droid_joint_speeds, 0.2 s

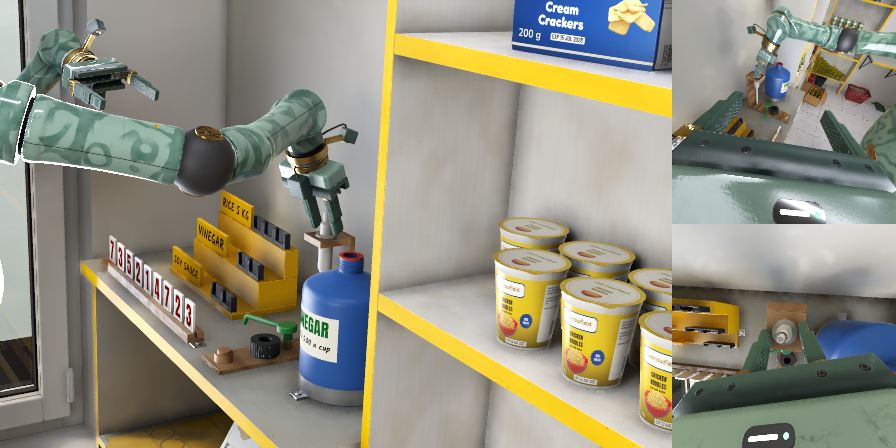R joints 78 26 -70 65 -144 90 -3, 655 -192 1048, 37 8 -93, 22 -98 0, 39. L joints 32 31 0 117 -113 97 -64, 444 153 1219, 25 -93 -28, -97 -24 -5, 110. Torso joints 412. Base. Camera -298 -1544 1539, 56 78 -28, 82 -57 5

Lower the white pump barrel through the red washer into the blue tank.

[-0.02, -0.01, 0.00, -0.02, 0.00, -0.03, 0.00, 0.65, 0.00, 0.00, 0.00, 0.00, 0.00, 0.00, 0.00, 0.00, 0.000, 0.000, 0.000, 0.00]
